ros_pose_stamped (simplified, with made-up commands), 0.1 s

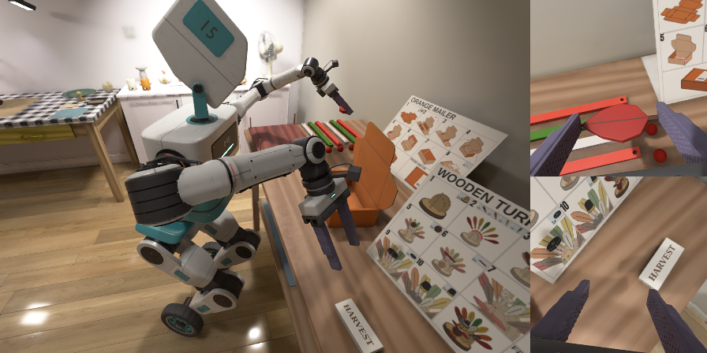R 548 -265 103, 45 -19 -87, -44 -90 -3, 79. L 521 524 191, 66 27 -70, 38 -92 0, 103. Base. Camera 475 -700 585, -22 80 -56, 96 27 0
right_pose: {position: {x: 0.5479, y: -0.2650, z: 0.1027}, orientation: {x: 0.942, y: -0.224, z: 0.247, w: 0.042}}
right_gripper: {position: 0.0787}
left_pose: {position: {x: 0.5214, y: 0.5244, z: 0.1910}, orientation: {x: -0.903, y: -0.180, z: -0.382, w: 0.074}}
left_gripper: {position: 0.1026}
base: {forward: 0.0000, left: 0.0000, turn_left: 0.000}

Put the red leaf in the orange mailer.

right_pose: {position: {x: 0.5568, y: -0.2966, z: 0.0988}, orientation: {x: 0.924, y: -0.297, z: 0.234, w: 0.062}}
left_pose: {position: {x: 0.4869, y: 0.4867, z: 0.2050}, orientation: {x: -0.906, y: -0.176, z: -0.379, w: 0.070}}
left_gripper: {position: 0.0926}
base: {forward: -0.0001, left: 0.0000, turn_left: 0.000}
